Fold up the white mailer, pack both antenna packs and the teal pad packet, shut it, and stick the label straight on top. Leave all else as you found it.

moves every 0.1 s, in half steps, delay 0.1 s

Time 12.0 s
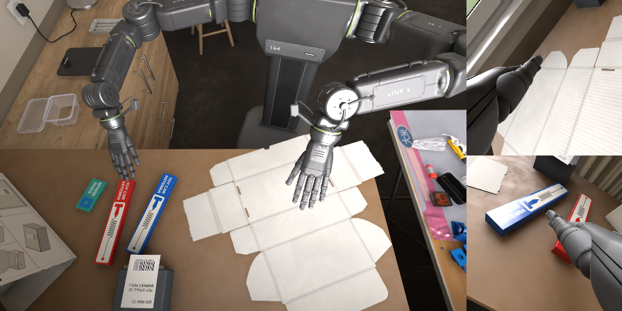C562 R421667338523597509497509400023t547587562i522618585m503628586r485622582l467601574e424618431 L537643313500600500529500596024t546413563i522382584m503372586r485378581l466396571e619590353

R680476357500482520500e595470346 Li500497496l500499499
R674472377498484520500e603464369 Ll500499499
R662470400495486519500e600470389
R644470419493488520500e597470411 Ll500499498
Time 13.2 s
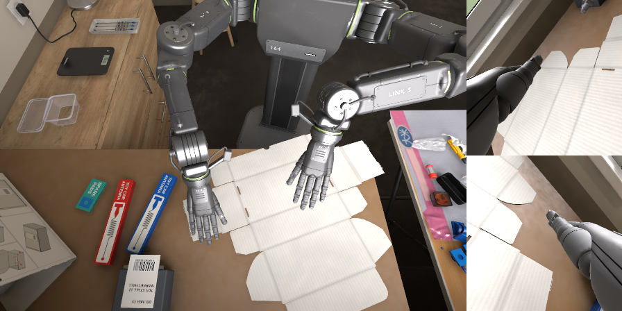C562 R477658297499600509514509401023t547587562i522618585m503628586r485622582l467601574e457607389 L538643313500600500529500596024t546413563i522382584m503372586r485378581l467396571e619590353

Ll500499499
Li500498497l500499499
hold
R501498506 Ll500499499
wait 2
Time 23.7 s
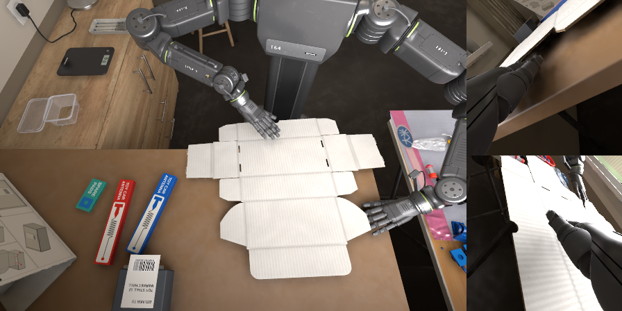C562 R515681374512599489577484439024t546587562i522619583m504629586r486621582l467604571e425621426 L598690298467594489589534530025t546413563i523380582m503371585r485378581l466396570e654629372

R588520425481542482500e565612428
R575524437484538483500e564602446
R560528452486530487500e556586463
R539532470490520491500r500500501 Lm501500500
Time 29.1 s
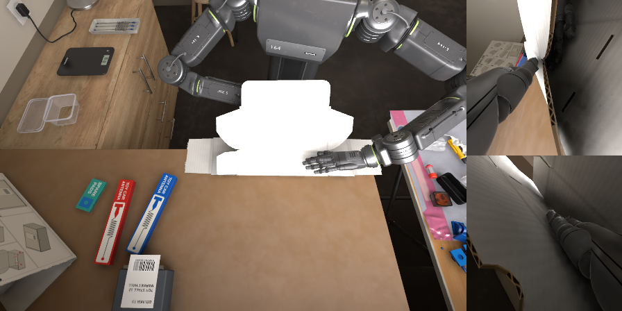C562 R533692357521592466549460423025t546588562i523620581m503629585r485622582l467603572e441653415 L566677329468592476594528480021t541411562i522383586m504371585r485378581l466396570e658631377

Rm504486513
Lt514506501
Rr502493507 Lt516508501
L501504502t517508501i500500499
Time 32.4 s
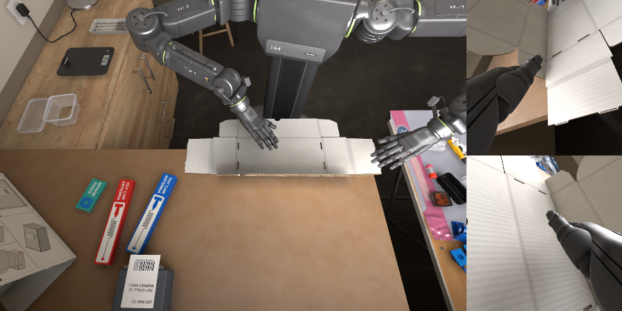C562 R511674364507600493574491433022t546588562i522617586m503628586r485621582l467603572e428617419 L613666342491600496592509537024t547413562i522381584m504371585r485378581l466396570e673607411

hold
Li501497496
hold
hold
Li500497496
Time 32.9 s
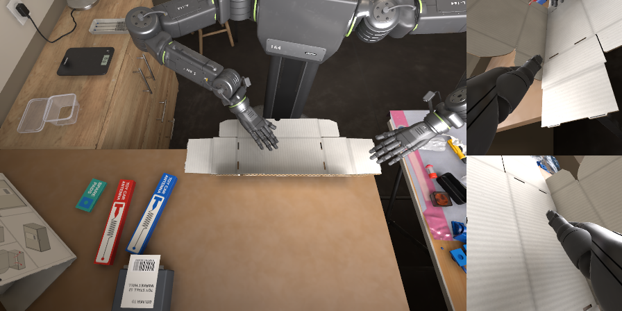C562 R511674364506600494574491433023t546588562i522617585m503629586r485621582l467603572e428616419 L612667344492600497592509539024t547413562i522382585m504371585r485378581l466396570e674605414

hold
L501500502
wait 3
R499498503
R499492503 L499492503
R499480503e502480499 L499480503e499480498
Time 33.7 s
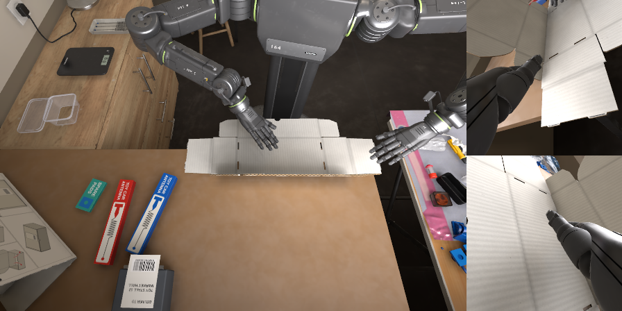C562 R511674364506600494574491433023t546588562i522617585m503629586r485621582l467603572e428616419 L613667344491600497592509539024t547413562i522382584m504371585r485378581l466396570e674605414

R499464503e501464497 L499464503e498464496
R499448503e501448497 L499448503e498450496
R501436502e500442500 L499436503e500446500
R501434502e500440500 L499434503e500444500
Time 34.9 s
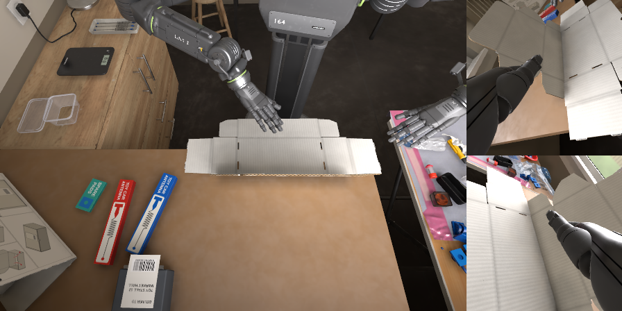C562 R511648364506600494574491433023t546588562i522617585m503629586r485621582l467603572e428591419 L613640344491600497592509539024t547413562i522381584m504371585r485378581l466396570e674581415

R499452503e501448497 L499450503i500500499e499444494
R499466503e501460497 L499464503e499456494
Re501480497
Li500497496
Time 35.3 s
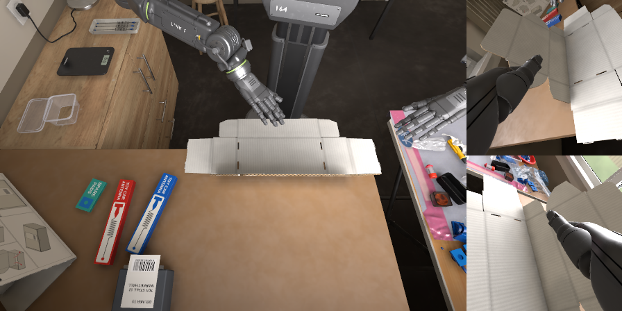C562 R511640364506600494574491433023t546588562i522617585m503629586r485621582l467603572e428583419 L613633344492600497592509539023t547413562i522383586m504371585r485378581l466396570e674572414

hold
hold
R499496503
B499496505
B496485519
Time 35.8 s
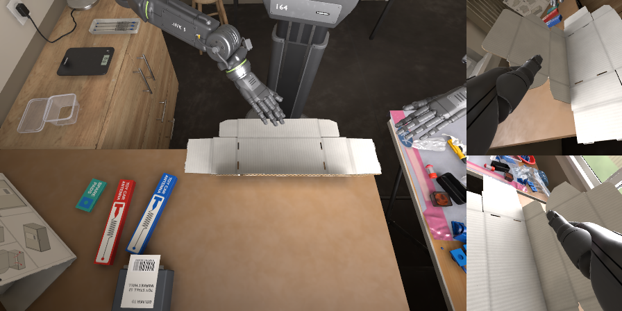C562 R511640364506600494574491433023t546588562i522617585m503629586r485621582l467603572e428582419 L613633344491600497592509539024t547413562i522382585m504371585r485378581l466396570e674571414

B493471537
R492498508 B491460552
B491454559
B490453560
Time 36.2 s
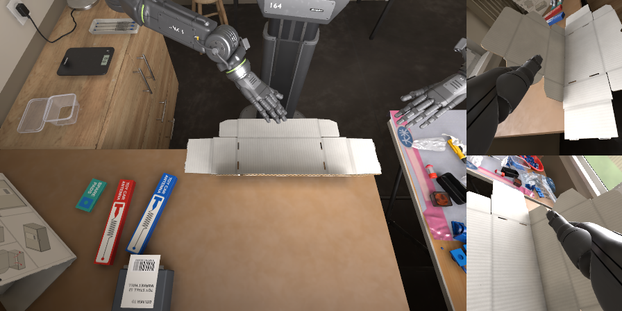C562 R511640365507600495580491441023t546588562i522617585m503629586r485621582l467603572e422582413 L614633356492600496587509548024t547413562i522382585m504371585r485378581l466396570e667571432

B491457555
B493467543
B496480526
hold
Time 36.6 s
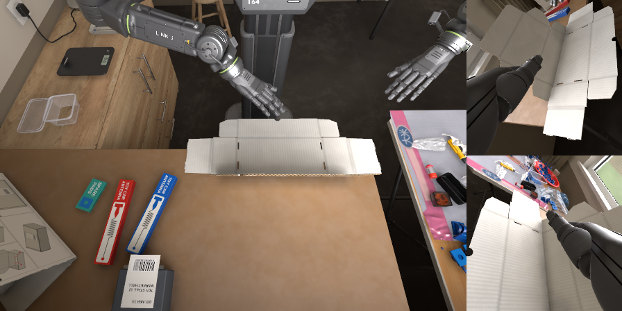C562 R508640368508600496589491455023t546588562i522617585m503629586r485621582l467603572e415582400 L611632376493600494578509561024t547413562i522382585m504371585r485378581l466396570e653571459

hold
hold
hold
hold
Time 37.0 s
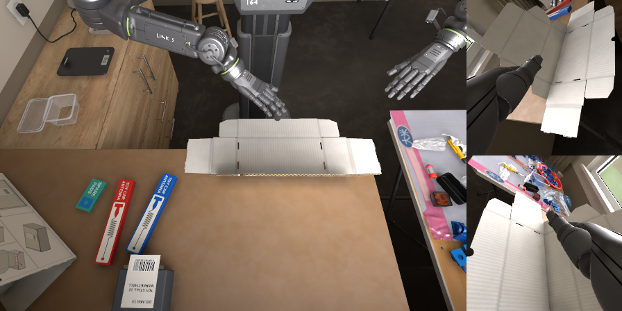C562 R509640368507600496590491457023t546588562i522617585m503629586r485621582l467603572e414582399 L612633377493600494577509563024t547413562i522382585m504371585r485378581l466396570e651571462

hold
hold
hold
Ri501503496
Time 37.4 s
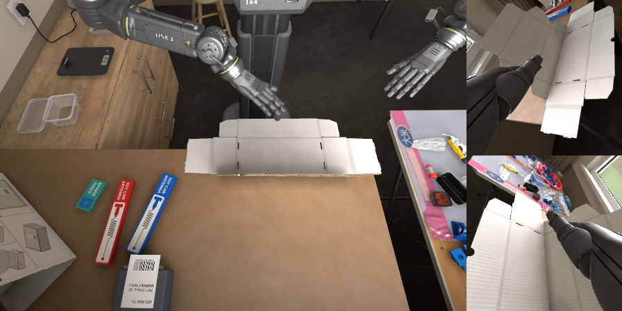C562 R508640368508600496590491456023t546588562i522617585m503629586r485621582l467603572e414582399 L611632378493600494577509563024t547413562i522382584m504371585r485378581l466396570e651571462

Rt506496502i500501499m500499501
Rt519477514i498492507m500492508r500497504
Rt515452530i496480515m500478516r502488511l502498503
Rt490431539i496478515m500473516r503482514l506491509
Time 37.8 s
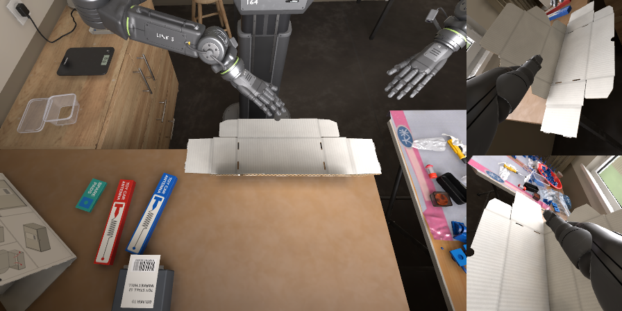C562 R509640368508600496590491456026t554582565i522615588m503627588r485621583l467603572e414582399 L612632377493600494577509563024t547413562i522382584m504371585r485378581l466396570e651571462

Rt452423528i498482510m500473511r503476515l508487512
Rt456447513l507490509
Rt468470500m500489502r501487505
Rl502498502
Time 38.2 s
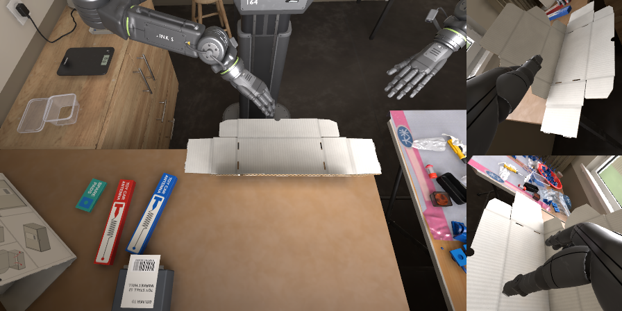C562 R509640368508600496590491457080t526500606i518591604m504595605r489596600l475592583e414582399 L612632377493600494577509563024t547413562i522381584m504371585r485378581l466396570e651571462

R500500500t494496499l501498502 L497500503i500500499
R513522479501492502500 L470518511498502501500
R531550452502480506500 L438544522497504503500
R548572429504472509500t499500500 L410564530498504505500i501497496
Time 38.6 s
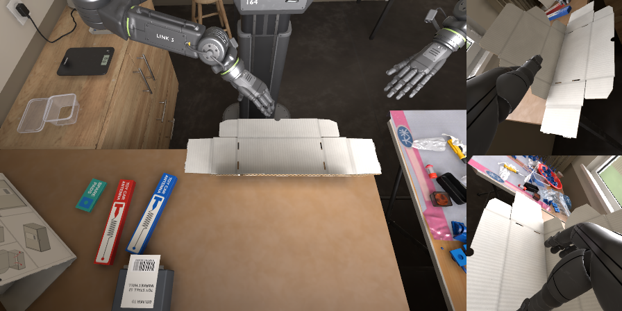C562 R509641367507600496590492457081t513490603i518589604m504589606r489590602l476588586e415582398 L611633378493600494577509563023t547413562i522383586m504371585r485378581l466396570e651571462

R555580420502468510500 L399574533496504506500
R556584417502468510500 L395576534496504506500
R552586419502470510500 L392574538494506507500
R541592428501476506500 L392572538494506507500
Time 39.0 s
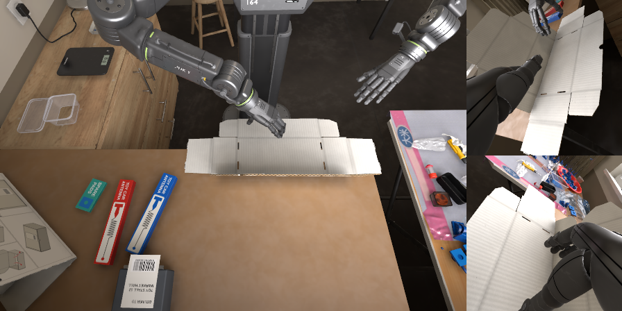C562 R518654355502600500596498474081t513490603i518589604m504589606r489590602l477587586e429586386 L595645382490599493579512561024t547413562i522382585m504371585r485378581l466396570e652573456

R528600438500484504500 L390572538494506507500
R513598455498490501500e557572491 L390572538494506507500
R504584470 L390572538494506507500
R499564483 L395574539494506507500
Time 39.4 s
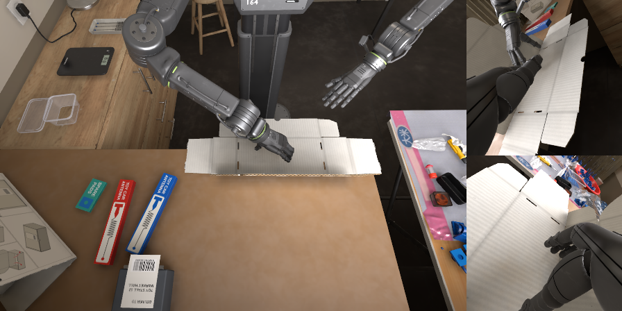C562 R523670343498600502599502485081t513490603i518589604m504589606r489590602l477587586e443598381 L577659389486599491580516558024t547413562i522382585m504371585r485378581l466396570e653583446

R498546494 L399576543494502507500
R498526501 L404578550494498507500
R497518503m499501500 L412580558494494507500
L422586557494490507500
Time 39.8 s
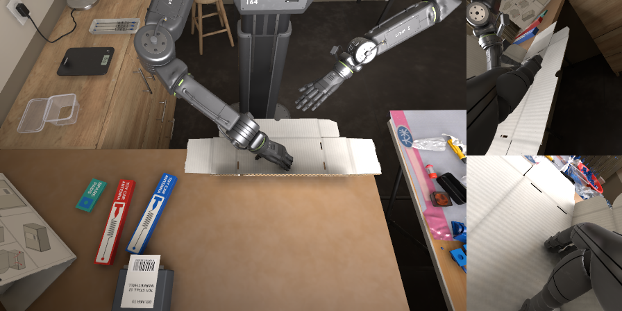C562 R524678341500600500599500486081t513490603i518589604m504589605r489590602l477587586e446604381 L560672396483598489581521556024t547413562i522382585m504371585r485378581l466396570e649601436

R498514501m499500501 L432590555494490507500
Rm499500502 L446602541495490504500
L461610526496490502500e448592527
L479590492498492501500
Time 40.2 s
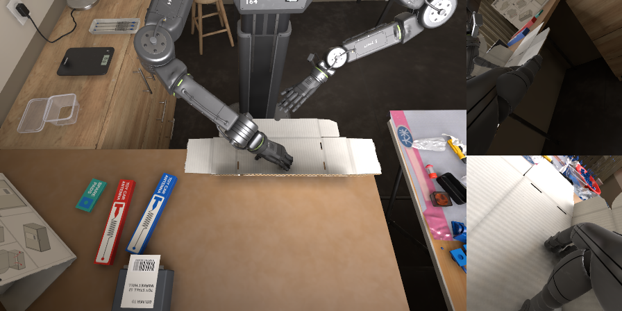C562 R524678341501600499599499486081t513489603i518589604m504590604r489590602l477587586e445605382 L548687405480597485576525559024t547413562i522382584m504371585r485378581l466396570e642620438

Rm498500502 L491550458
L498510440
Rm498500502 L499482442
L501460456i500498497
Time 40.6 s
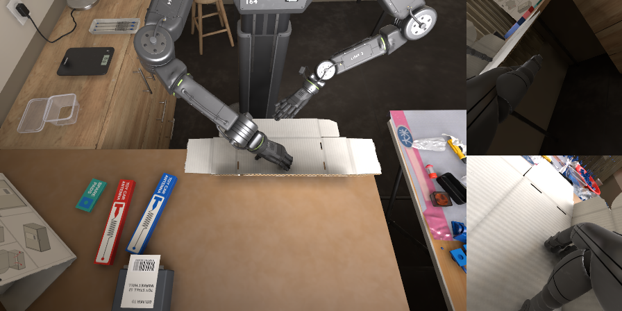C562 R524678341501600499599499486081t513489603i518589604m504589604r489590602l477587586e445605382 L545699401480597483574526562024t547413562i522382584m504371585r485378581l466396570e636628438

L501440471
Rm497501502 L501428478
L499422477l499500500
L500424470501498497500l499500500
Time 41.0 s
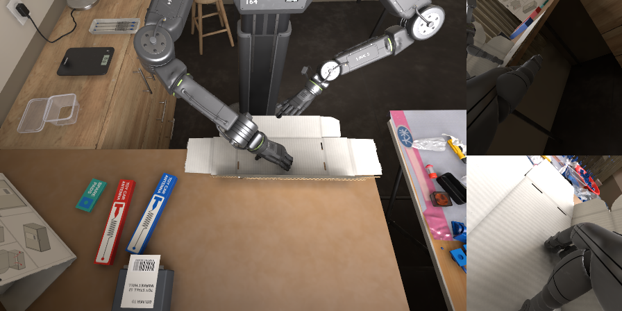C562 R524678341502600499599498486081t512489603i518589604m503590605r489590602l477587586e445605382 L545690395480597483574526562024t547413562i522382584m504371585r485378581l467396572e638624433

Rt501500500m499500502 L498428460503498497500l499500499
R497522503503500507500 L498436449504496494500
Rm500500502 L497442438506496493500r499500500l498499497e497468442
R497524503t502501500 L500456428508496492500r498499499
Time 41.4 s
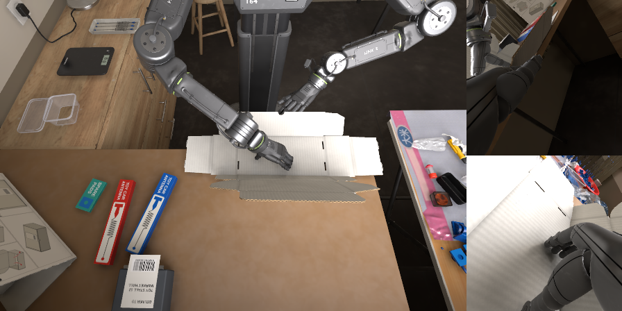C562 R524677341501600499599499486081t511489603i518589604m502590605r489590602l477587586e445604381 L545679389482597484574524563024t547413562i522382584m504371585r487379583l469400576e640619427

L498468420508498492500l496496494
Rt503501501m501500502 L501484421508498492500r496498497l496496493
L501494428508498492500l495496493
Rt501500500 L499506442508494492500r495497495l496497494
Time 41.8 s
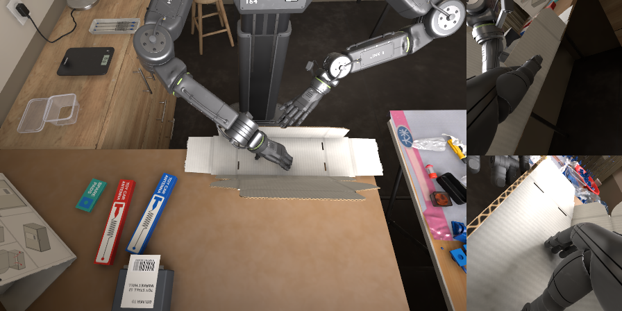C562 R523678341501600499599499485081t513489603i518589604m501592605r489590602l477587586e445604382 L545673378487598488574518565024t547413562i522382584m504371585r489382586l468399575e638615418

Rt499500500m502497502 L497514453507492491500l499497496
L497514468506492493500r494496494l501498498
Rm502496501 Lr493497496l502499499
Rm503495501 L501504491r493497496l501499499
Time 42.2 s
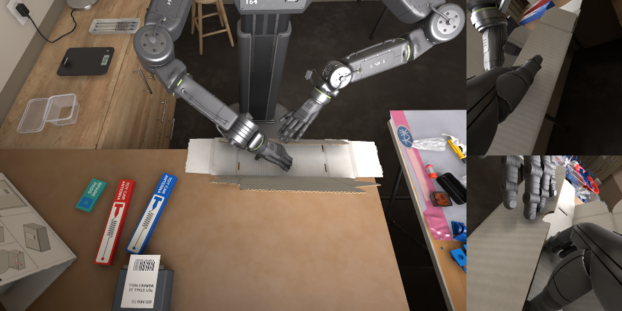C562 R523678340501600499599498485081t513489603i518589604m502592606r489590602l477587586e445604382 L544675370491599492573512568024t547413562i522382584m504371585r488379582l465397572e634615411

Lr493498498l501499499
hold
Rm503494502 Lr494500500l500501501
Lr495501501l500501501
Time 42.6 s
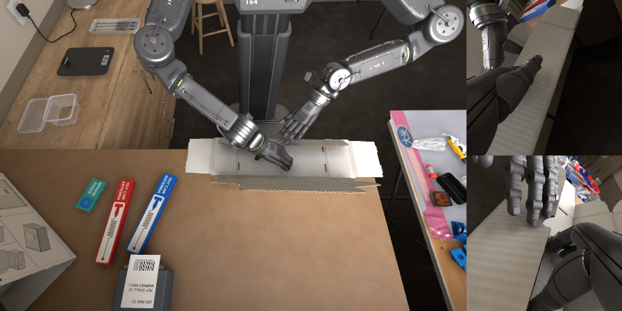C562 R524678340501600499599499485081t513489603i518589604m502592605r489590602l477587586e445604382 L544675369492599492572511568024t547413562i522382584m504371585r485377579l467396571e634615411

Rm504493502 Lr495501501
Lr495500499
Li500500499r495500500
Rm504492502
Rt499501500 L502502499r495499499
Rm504491503 Li500497496r495501501
Lr495502502
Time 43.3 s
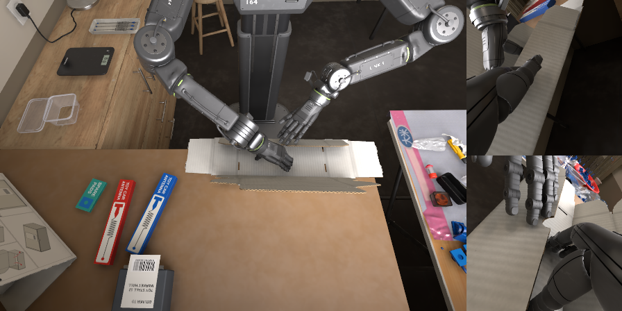C562 R524678340501600499599499485081t513489603i518589604m503592604r489590602l477587586e446604382 L544675369492599492572511568023t547413562i522383586m504371585r485376580l467397572e634615411

hold
Rm504491503 Lr495502502
Rt500499500m504490502
Lr495502502
hold
Rm504489502
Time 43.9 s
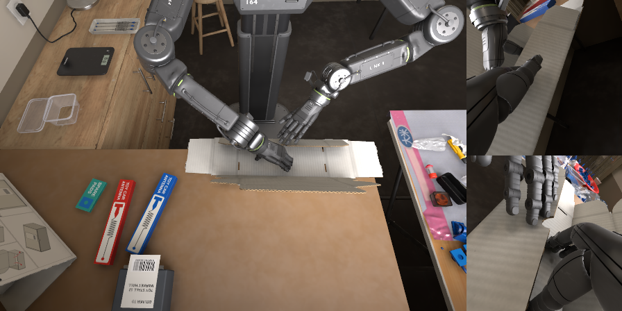C562 R524678340501600499599499485081t512489603i518589604m503591605r489590602l477587586e445604382 L544675369492599492572512568024t547413562i522382585m504371585r485377581l467397572e634615411

Rm504489503
L503502501
L507488525500500500500
L512470558499504503500
Rm504488502 L530462581499508503500r496502502
L552464586502512499500r496504504
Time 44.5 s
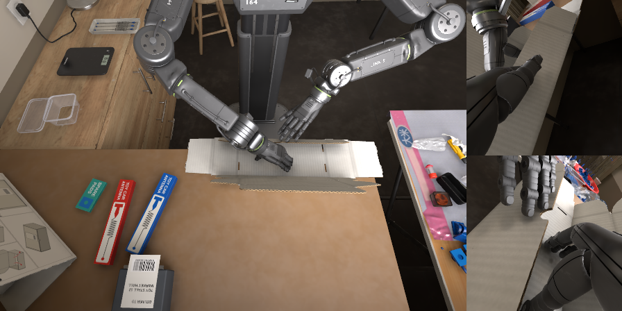C562 R524678340501600499599498485081t512489603i518589604m504591605r489590602l477587586e445604382 L545673372491599491573513567024t547413562i522382585m504371585r484376580l467397572e636614413

L574470575501514497500
Rm503487502 L588476558501514497500
Rm503488503 L599482538497514497500
L609486521495516498500r502499499
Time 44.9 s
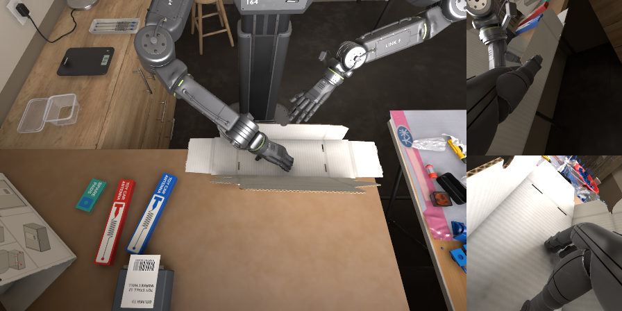C562 R524678340501600499599499485081t512489603i518589604m504590605r489590602l477587586e445604382 L556667385491599491578513561024t547413562i522382585m504371585r481380584l467397572e646604425

L615490509493516499500r504498498
L618490501491516499500
L610490496489514500500
Rm503487502 L600490494489512500500
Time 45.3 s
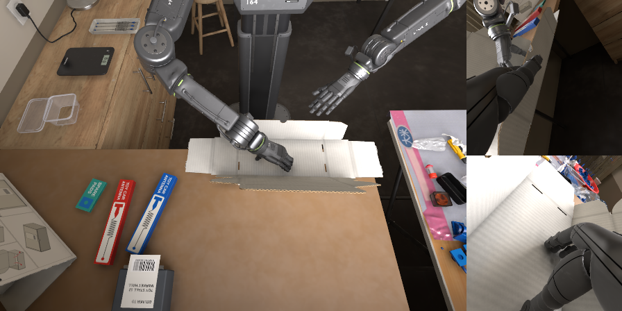C562 R524678340501600499599499485081t512489603i518589604m504590605r489590602l477587586e445604382 L575666387491599489584514552024t547413562i522382584m504371585r484379582l467397572e652589440

L586492493489510500500r501500500
L557494495
hold
hold
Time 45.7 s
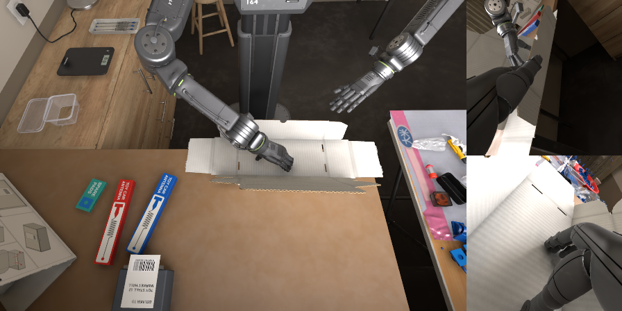C562 R524678340501600499599499485081t512489603i518589604m504590605r489590602l477587586e445604382 L590664386490598483587517546024t547413562i522382584m504371585r485379582l467397572e653582449

Rm502488502
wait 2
R494514507 L498498501
Li501500500
Lt500502503i501503503m500508508r500502502
Lt498508509i501512510m500548521r501523516l501509508
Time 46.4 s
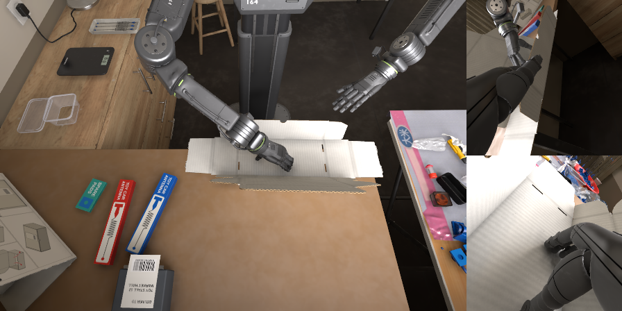C562 R524678340501600499599499485081t512489603i518589604m503590605r489590602l477587586e446604382 L591664386489598483587517546024t547413562i522382584m504371585r485379582l467397572e653581449

Lt493513514i502514511m500585501r504569513l506543516
Lt485517513i502516510m500580463r506585479l513568495
Rm503487503 Lt483513508i501511506m501545451r505560453l513558466
Lr502522458
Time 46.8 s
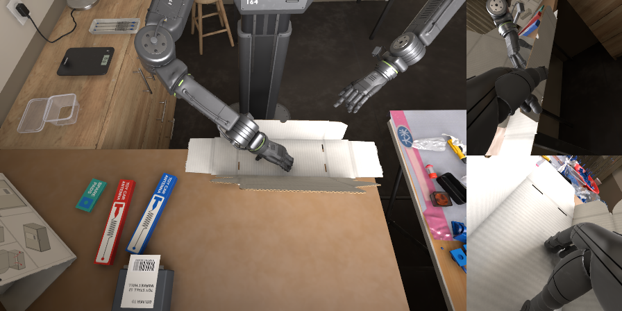C562 R524678340501600499599499485081t512489603i518589604m503590605r489590602l477587586e446604382 L591664386490598483587517546000t539426576i524400599m504456588r489447595l470442587e653581449

Li500502500l505504479
Lt500502501m500500495r500500495l501500494
L504502494498502501500i500500499r500499496l500499496
L517512464491506504500t500501500i501498498
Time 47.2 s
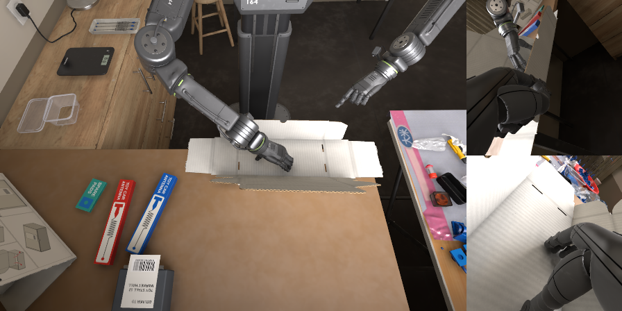C562 R524678340501600499599498485081t512489603i518589604m504590605r489590602l477587586e446604382 L591664386490598483587517546000t527433579i524409604m504467556r491469553l482469549e653581449

L530526437485510504500
L521550428483510505500i501497498r500500499
L508562431491506504500
Rm502487502 L491542428507500506500i500497498e488542420
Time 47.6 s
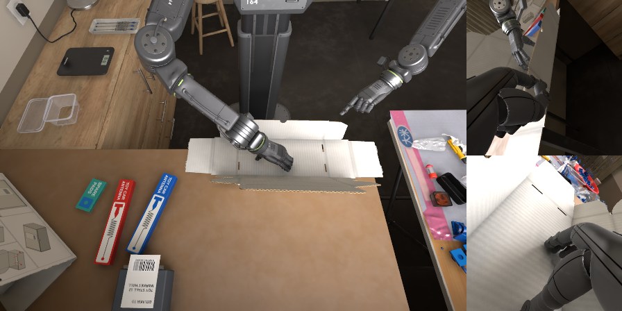C562 R524678340501600499599498485081t512489603i518589604m504590606r489590602l477587586e446604382 L595668378486596477589522540000t527434579i524411604m504466554r491468550l481468546e653585444

L483512420524494505500e483526416
L470484419535490505500e480510413
L457476429539486505500e476502414
L438478448540486507500e473498416
